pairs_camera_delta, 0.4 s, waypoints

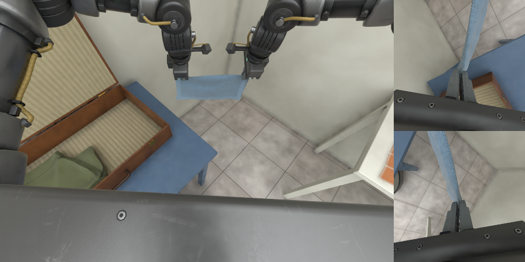R 188 -219 626, -1 18 98, -1 -98 18, 4. L -53 -215 622, -1 17 99, 0 99 -17, 4. Base. Head 3 60. Camera 745, 0 -50 -87

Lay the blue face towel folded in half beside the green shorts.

R: position x=-1 y=+0 z=-1 rotation rx=+0.1 ry=+0.0 rz=-0.1 grip=-4 | L: position x=+0 y=+0 z=-1 rotation rx=+0.1 ry=+0.0 rz=-0.1 grip=-4 | base forward=+0 left=+0 turn_left=+14.5
